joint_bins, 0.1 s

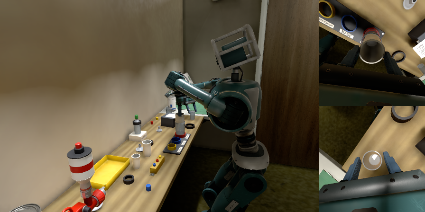R joints 85 77 -99 62 110 -103 -151, 338 -553 72, -36 35 -87, 71 71 -1, 58. L joints 115 -17 -105 74 -61 76 -80, 363 -173 180, 0 -1 -100, 26 -96 1, 64. Torso joints 397. Base. Camera 66 1090 606, 32 -91 -28, -95 -32 -5

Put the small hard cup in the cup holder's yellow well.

127 128 128 128 128 129 128 133 124 127 125 129 125 124 129 147 128 128 128 128
